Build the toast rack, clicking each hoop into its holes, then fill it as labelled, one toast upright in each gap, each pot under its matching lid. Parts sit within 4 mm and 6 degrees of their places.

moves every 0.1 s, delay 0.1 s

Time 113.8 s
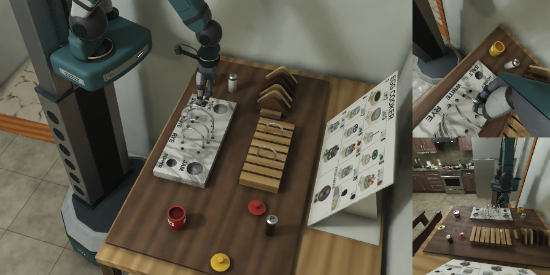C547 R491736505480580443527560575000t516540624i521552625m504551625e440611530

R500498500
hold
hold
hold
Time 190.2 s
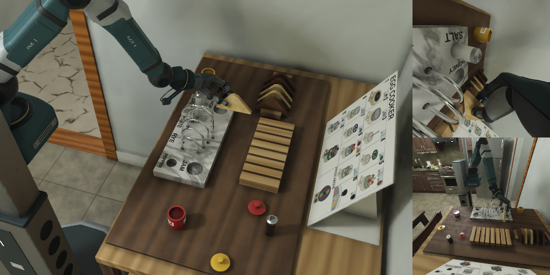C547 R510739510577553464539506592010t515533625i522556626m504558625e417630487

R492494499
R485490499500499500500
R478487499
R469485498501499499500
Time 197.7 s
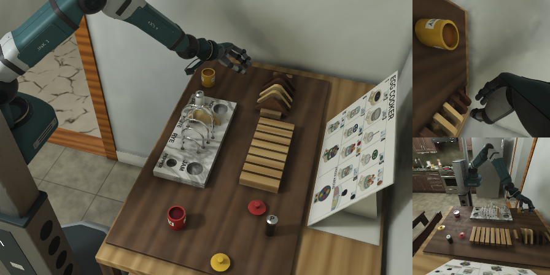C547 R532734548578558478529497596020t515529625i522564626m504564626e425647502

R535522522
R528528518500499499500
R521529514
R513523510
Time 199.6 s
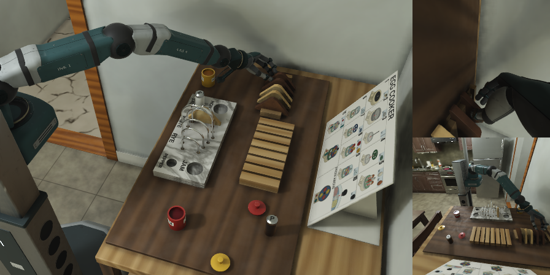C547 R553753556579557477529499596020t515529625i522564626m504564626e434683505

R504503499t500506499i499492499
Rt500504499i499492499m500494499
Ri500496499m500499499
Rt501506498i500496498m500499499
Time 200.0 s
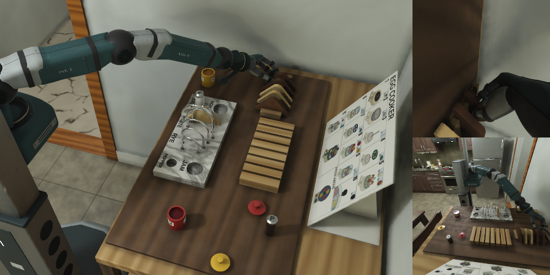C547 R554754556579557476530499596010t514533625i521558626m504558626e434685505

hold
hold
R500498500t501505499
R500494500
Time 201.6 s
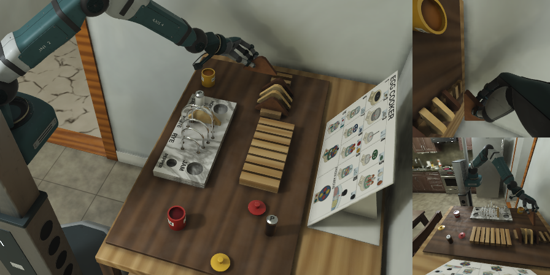C547 R529729544579557477529499596010t515534625i521557625m504559625e419637498

R473494485
R484495490
R494498495
hold
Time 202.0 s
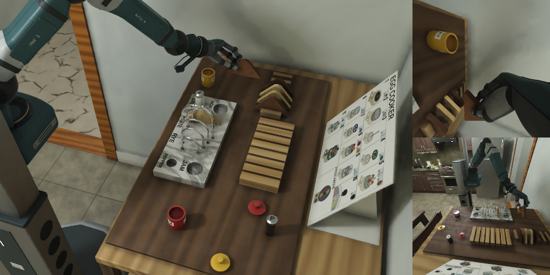C547 R519726539579557476529499596010t515534625i521557625m504559625e415631496

R500500499
hold
B499500500
B492500501
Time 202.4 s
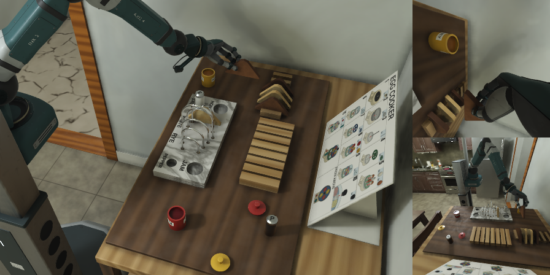C547 R518726538578557476529500596010t515534625i521557625m504559625e414631495

B478500502
B463500503
B451500504
B444500505
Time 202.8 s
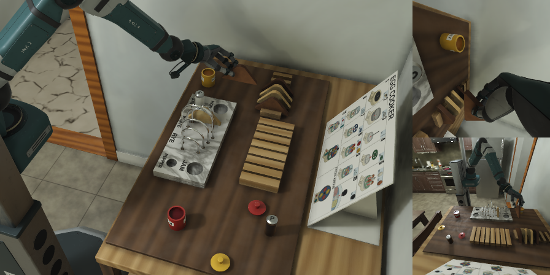C547 R515726529579557476529500596010t515534625i521557625m504559625e412631488

B442500505
B445500505
B453500505
B465500504
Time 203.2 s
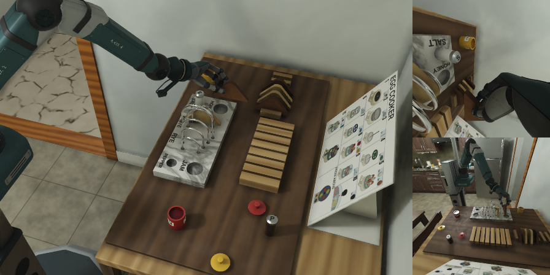C547 R506726508579557478528499596010t515534625i521557625m504559625e404631466

B480500502
hold
hold
R501501501
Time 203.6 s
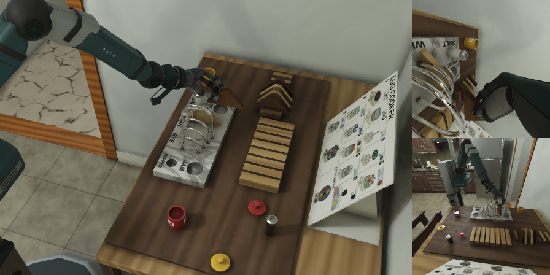C547 R503726502579557478527500596010t515534625i521557625m504559625e401631457

hold
hold
hold
hold
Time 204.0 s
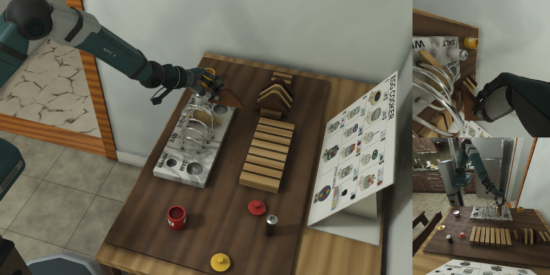C547 R504726502579557478527500596010t515534625i521557625m504559625e401631457

R497496498
R493490495
R486481491
R479475487
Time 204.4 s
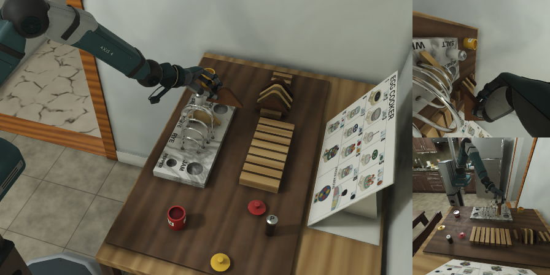C547 R501722500579557478527500596010t515534625i521557625m504559625e397627455

R472473482500501500500
R466477477
R462489475500501500500
R461502474500501500500
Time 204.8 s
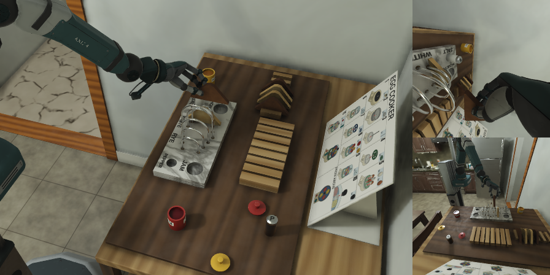C547 R486713492579557477528499596010t515534625i521557625m504559625e385616449

R463516475
R468526478500501500500
R475530482
R482528487
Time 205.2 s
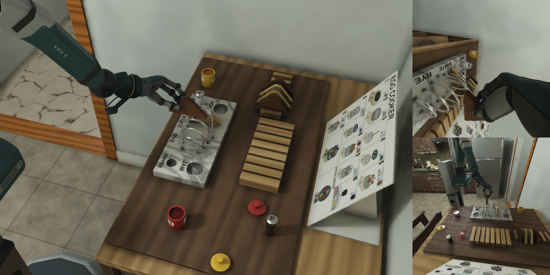C547 R472722483579557476529499596010t515534625i521557625m504559625e383614447

R489520492
R494512495
hold
R500501499500500500500
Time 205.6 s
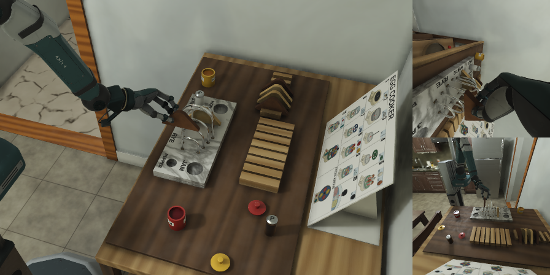C547 R469728480579557476530499595010t515534625i521557625m504559625e386616448

hold
hold
R500500500
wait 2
R500503499501501501500
R500508499501501502500
R501515499501501501500
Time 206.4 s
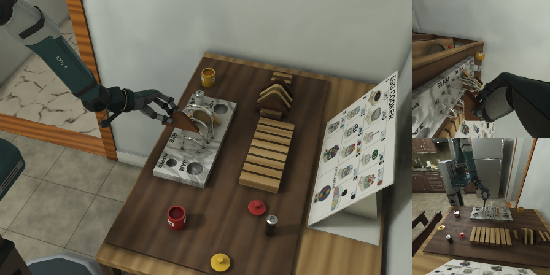C547 R469729480578558476531499595010t515534625i521557625m504559625e387616448

R501522500
R500526500
R499526500500500501500
R499524500
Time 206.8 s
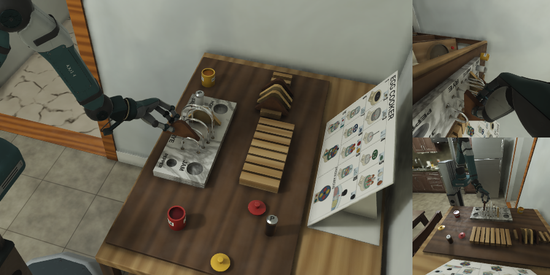C547 R469740480577559475531499595010t515534625i521557625m504559625e395623452

R500521500500500500500
R500517500
R500512500
R499508500
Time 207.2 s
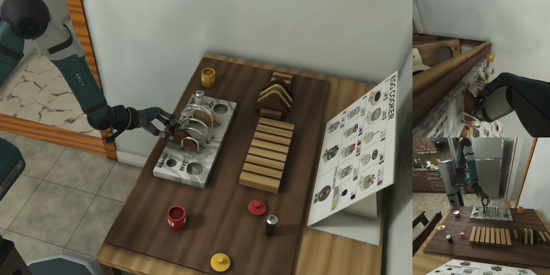C547 R469747480577559475531499595010t515534625i521557625m504559625e400628454

R499505500
hold
hold
R500500500
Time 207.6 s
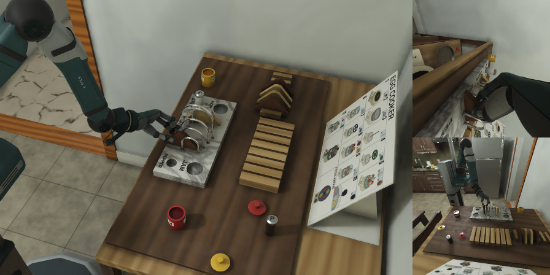C547 R469749480577559475531499595009t515534625i521557625m504559625e401630455

hold
Rt500504499i500498500
Rt500501500i500499500
R499499501t500499500i500501500m500501500
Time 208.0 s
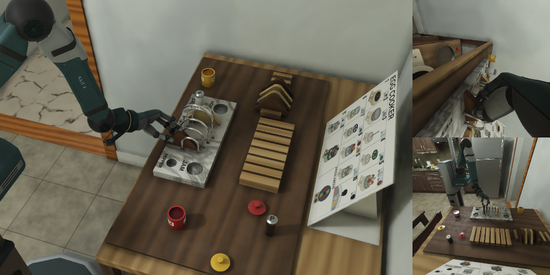C547 R469749480577559475531499595010t514534625i521558626m504559625e401630455

Rt500497500i500503499m500504500
Rt500495500i500505500m500506500
R498498500i500504500m500504500
R496496501501500500500t500498500i500504500
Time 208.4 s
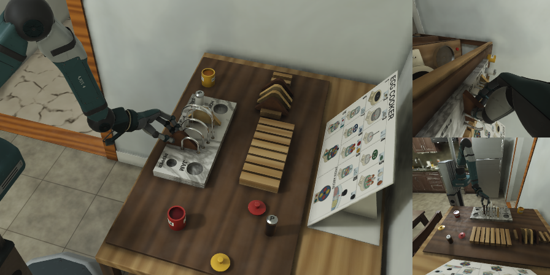C547 R469749480577559476531499595018t514530625i522561625m504563625e401630455

R491493502t501500500m500501500
R487491502501499501500
R485496500
R485504497
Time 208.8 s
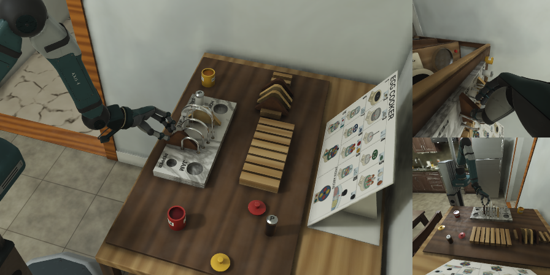C547 R464746481577560477530497595021t515529625i522564625m504564625e398627455

R487509494
R490510493
R498508493
R507504495499501499500
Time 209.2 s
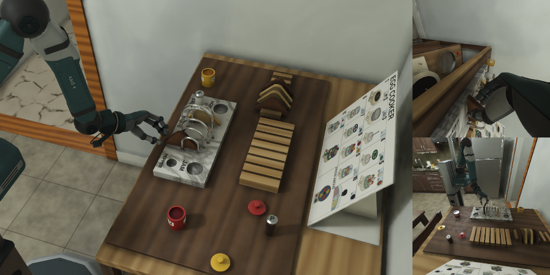C547 R460750478577559477530498595021t515529625i522564625m504564625e400629455

R513501495498501499500
R515500495498501499500
R514500496
R512500497499501500500
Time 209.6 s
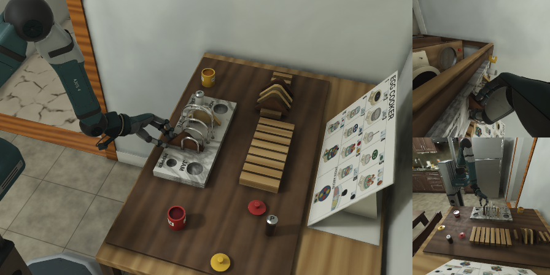C547 R466750476577558474532499595021t515529625i522564625m504564625e401630454

R509500497499501500500
R506500498
hold
hold
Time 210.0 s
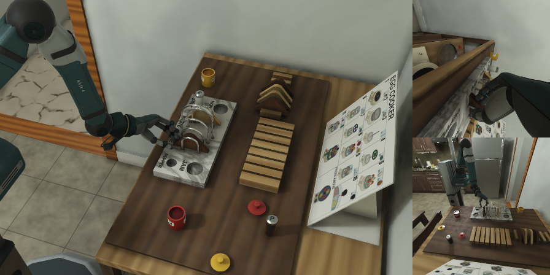C547 R468750475577558473533500594021t515529625i522564625m504564625e402630454

hold
R498499501
R495497501
R490491503501499500500
R487485504
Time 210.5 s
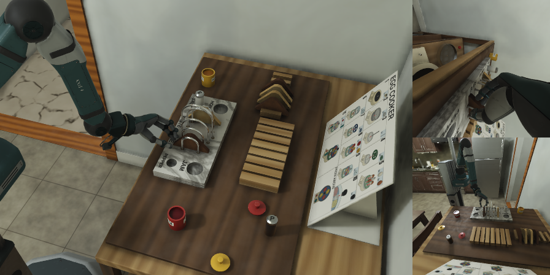C547 R466748476577558474532500595021t515529625i522564625m504564625e400629453

R487479504501499501500
R490476503501499501500
R494480501
R498486501
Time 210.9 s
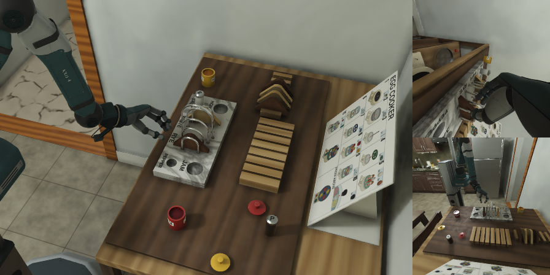C547 R462739477577559476531499595021t515529625i522564625m504564625e392621451

R500493500
hold
hold
hold
B503500500
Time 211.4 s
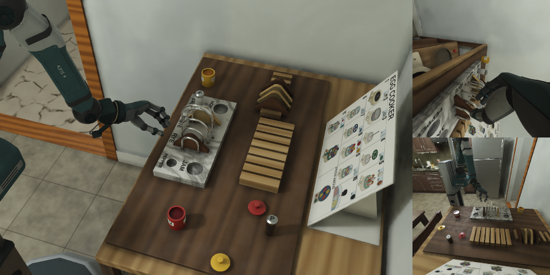C547 R462737477577559476531499595021t515529625i522564625m504564625e391620450

B513500499
B527500498
R501501503500500500500 B541500497
B551500495
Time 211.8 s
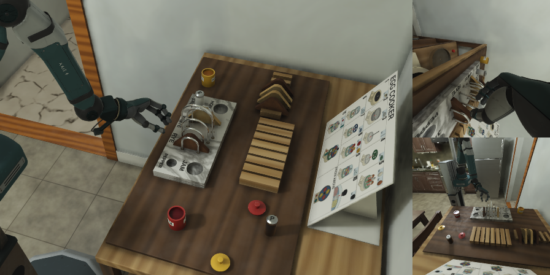C547 R464737484577559476531498595021t515529625i522564625m504564625e394620460

B558500494
B562500494
B562500495
B558500495
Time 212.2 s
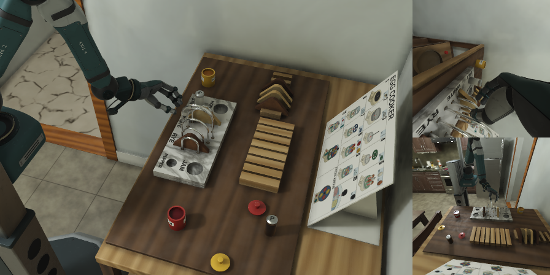C547 R471737503577559475532498595021t515529625i522564625m504564625e400620477

B551500496
B541500496
B528500497
B514500499
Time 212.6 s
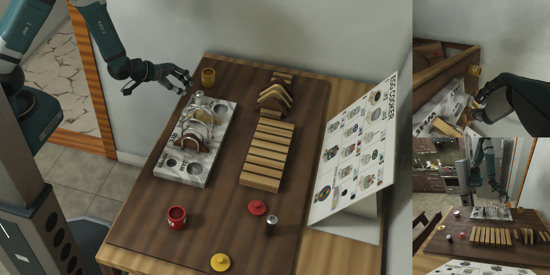C547 R480738525577559474533499594021t515529625i522564625m504564625e408620500

hold
hold
hold
hold
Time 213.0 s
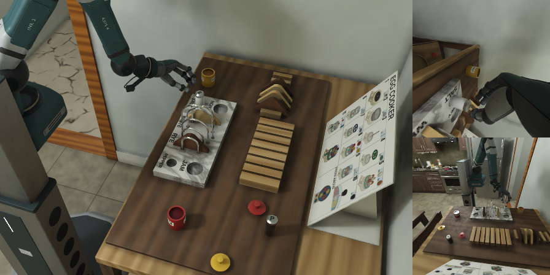C547 R480737526577559474534498594021t515529625i522564625m504564625e408620501

hold
hold
R505500502
R513500505
